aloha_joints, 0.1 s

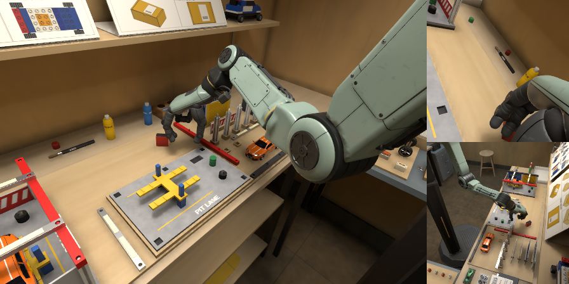R joints 70 16 84 32 -82 -60, 368 -453 883, 0 3 -100, 99 -17 -1, 53, tips 19 20 148, 31 92 150, 8 92 149, -13 48 79. Torso joints 763. Base. Camera 326 148 1292, -6 -82 -57, -100 2 8
[1.227, 0.272, 1.461, 0.565, -1.437, -1.040, 0.46, 0.019, 0.020, 0.148, 0.031, 0.092, 0.150, 0.008, 0.092, 0.149, -0.013, 0.048, 0.079, 0.763, 0.000, 0.000, 0.000]

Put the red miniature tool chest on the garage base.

[1.186, 0.399, 1.271, 0.596, -1.422, -1.178, 0.46, 0.019, 0.020, 0.149, 0.031, 0.093, 0.150, 0.008, 0.093, 0.149, -0.013, 0.048, 0.080, 0.763, 0.000, 0.000, 0.000]
